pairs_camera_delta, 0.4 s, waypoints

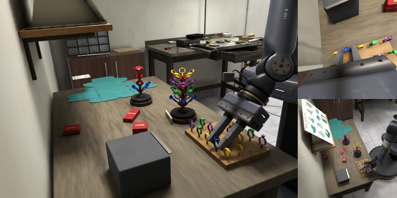R 169 105 556, -61 79 3, -37 -32 87, 27. Base. Camera 1151, -6 -93 -36

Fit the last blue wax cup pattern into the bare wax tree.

position x=+0 y=+0 z=+0 rotation rx=+0.0 ry=-0.5 rz=-0.2 grip=-7
